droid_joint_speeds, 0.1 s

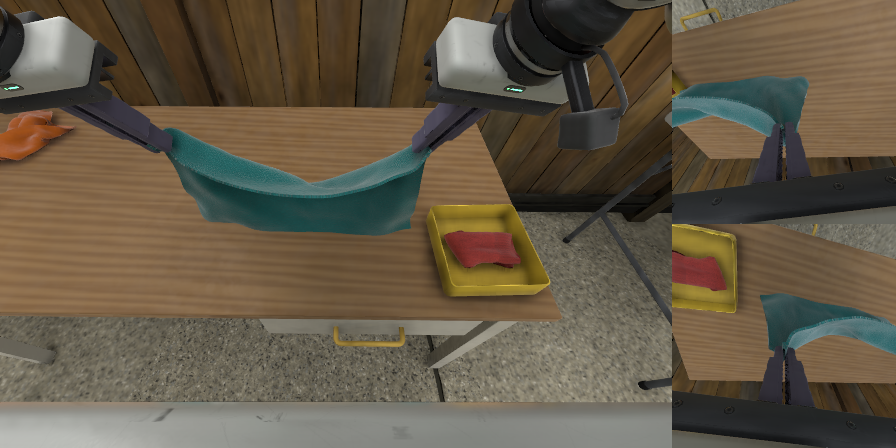R joints 82 42 -59 122 77 -98 72, 464 -122 1094, 42 20 -89, -8 98 18, 5. L joints 102 69 -81 122 91 -80 52, 465 246 1094, 42 -20 -89, 9 98 -18, 6. Torso joints 392. Base. Head 0 55. Camera 143 0 1351, 58 0 -81, 0 -100 0

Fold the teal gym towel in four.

[0.01, 0.03, 0.03, 0.05, 0.13, -0.07, 0.07, 0.97, 0.00, 0.13, 0.03, 0.00, 0.16, -0.08, -0.14, 0.97, 0.000, 0.000, 0.000, 0.00, 0.00, 0.00]
